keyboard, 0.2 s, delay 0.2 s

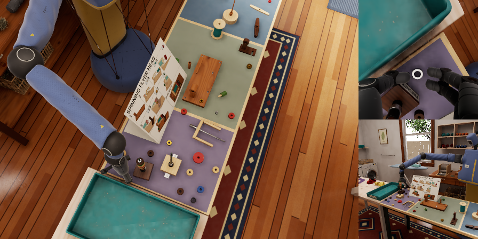R -216 1402 292, 0 100 0, -48 0 87, 33, tips 0 -28 158, 15 27 160, -15 27 160. Base. Camera 1430, 3 93 36, 100 -3 0

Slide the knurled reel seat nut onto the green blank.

> f5
